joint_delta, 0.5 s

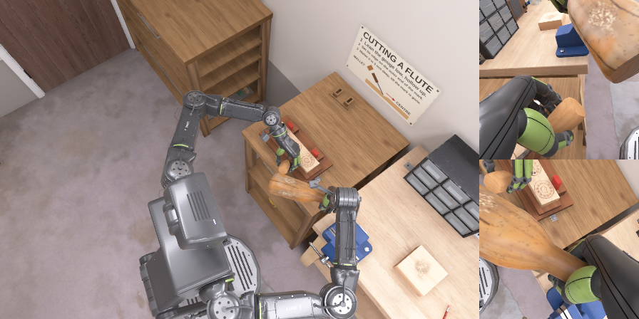R joints 88 21 -78 85 87 -86 23, 485 -28 1056, -36 -18 -92, 67 63 -38, 0, tips 15 47 121, 22 49 125, 5 43 122, -13 47 122, -27 47 109. L joints 69 63 -75 99 115 -56 -19, 450 201 982, -28 -29 -92, -65 76 -4, 32, tips 15 -24 124, 21 -71 125, 4 -70 125, -13 -66 122, -28 -66 110. Torso joints 464. Base. Camera 95 -264 2278, 14 39 -91, 93 -38 -2

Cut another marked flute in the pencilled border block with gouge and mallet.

R506534511525543491471500t508534479i495464476m501493496l501499499 L503501499510494503510485t503463486i499521495m501512496r501505498l500500500 T499 B500500500
